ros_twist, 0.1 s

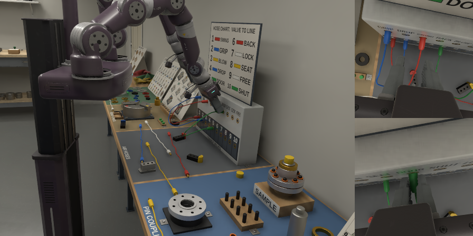R 518 102 198, 52 17 -84, 32 -95 0, 14. L 419 273 288, 45 13 -89, 29 -96 0, 30. Base. Camera 297 -1110 550, 3 95 -31, 100 -2 4

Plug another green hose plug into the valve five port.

right_twist: {linear: {x: 0.015, y: 0.012, z: 0.003}, angular: {x: 0.00, y: 0.00, z: 0.00}}
right_gripper: {position: 0.000}
left_twist: {linear: {x: 0.000, y: 0.000, z: 0.000}, angular: {x: 0.00, y: 0.00, z: 0.00}}
left_gripper: {position: 0.030}
cmd_vel: {linear: {x: 0.000, y: 0.000}, angular: {z: 0.00}}
